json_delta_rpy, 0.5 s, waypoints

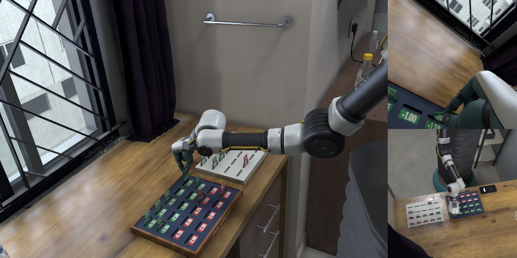R 556 -441 830, 6 -3 -100, 87 -48 6, 0, tips 15 38 125, 17 52 126, 6 44 66, -10 41 59, -22 41 53. Base. Camera 315 503 1531, 18 -85 -50, -98 -15 -9

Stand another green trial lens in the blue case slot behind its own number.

{"arm": {"position": {"x": -0.5, "y": -0.5, "z": -1.3}, "rotation": {"roll": -0.1, "pitch": -0.3, "yaw": 0.0}, "thumb": {"thumb_x": 0.8, "thumb_y": 7.3, "thumb_z": -2.0}, "index": {"index_x": 0.8, "index_y": -5.9, "index_z": -1.7}, "middle": {"middle_x": 0.0, "middle_y": 0.2, "middle_z": 0.6}, "ring": {"ring_x": -0.2, "ring_y": 0.2, "ring_z": -0.1}, "little": {"little_x": 0.5, "little_y": -0.4, "little_z": 0.3}}}
